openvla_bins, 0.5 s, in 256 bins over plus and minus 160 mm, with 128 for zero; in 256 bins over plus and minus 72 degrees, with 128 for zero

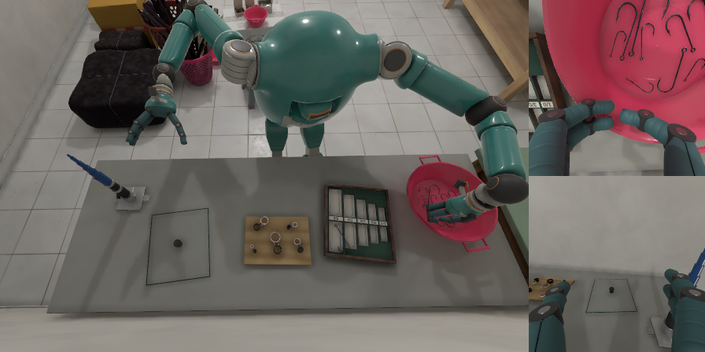R -317 -108 702, 4 95 -30, -99 1 -12, 126, tips 0 -75 146, 12 74 147, -12 74 147. L 559 140 765, -6 47 88, 98 22 -4, 6, tips 0 12 129, 12 -11 130, -12 -11 131. Base. Camera 1567, -1 -44 -90

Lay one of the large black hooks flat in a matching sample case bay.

128 128 128 128 128 128 255 128 128 128 128 128 128 128 128 128 199 131 154 131 133 129 12 128 128 128 128 128 128 128 128 128 128 128 128
